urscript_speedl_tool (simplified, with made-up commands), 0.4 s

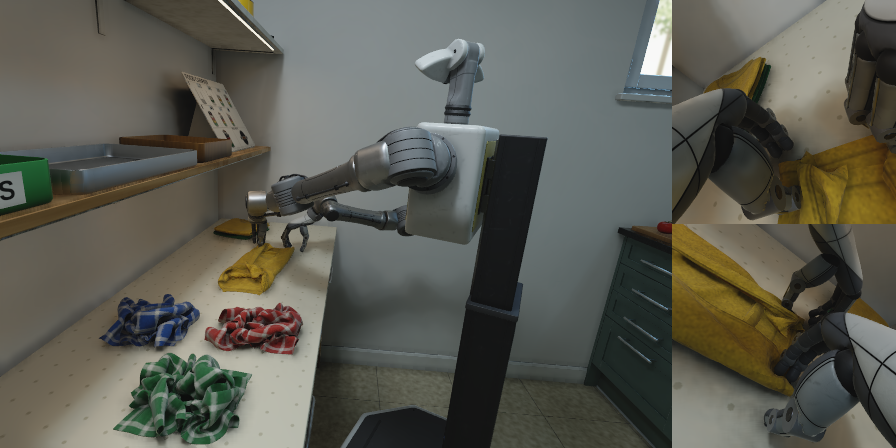R -132 497 1427, -3 100 0, -98 -3 18, 39, tips 14 23 134, 25 78 135, 7 79 135, -11 79 132. L -273 495 1445, -1 100 4, 17 4 -98, 42, tips 14 -22 134, 25 -80 135, 7 -80 136, -11 -80 132. Base. Camera 1313, 2 26 97, 100 -7 0

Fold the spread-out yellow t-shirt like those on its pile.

right: speedl(in_tool([0.001, 0.000, -0.001, 0.00, 0.00, 0.00]), a=5)
right: rq_move(167)
right: set_thumb([0.000, 0.007, 0.000])
right: set_index([0.000, -0.010, 0.002])
right: set_middle([-0.002, -0.008, 0.000])
right: set_ring([0.000, -0.010, 0.000])
left: speedl(in_tool([0.000, 0.000, 0.000, 0.00, 0.00, 0.00]), a=5)
left: rq_move(165)
left: set_thumb([0.003, -0.010, 0.001])
left: set_index([0.000, 0.008, 0.000])
left: set_middle([0.000, 0.010, 0.000])
left: set_ring([0.000, 0.010, -0.002])
set_base([0.000, 0.000, 0.000])
